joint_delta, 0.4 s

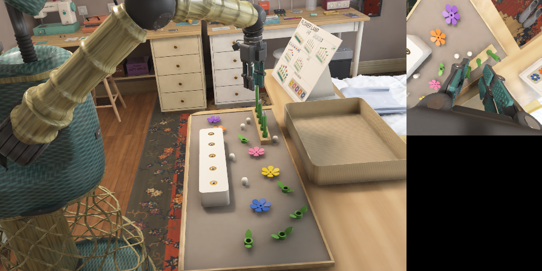R joints 130 4 54 83 137 71 -66, 754 145 173, 0 0 -100, 84 54 0, 32. Torso joints 507. Base. Camera 616 -1110 673, -4 87 -49, 100 0 -9

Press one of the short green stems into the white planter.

R482486491474496493519494 B500500500
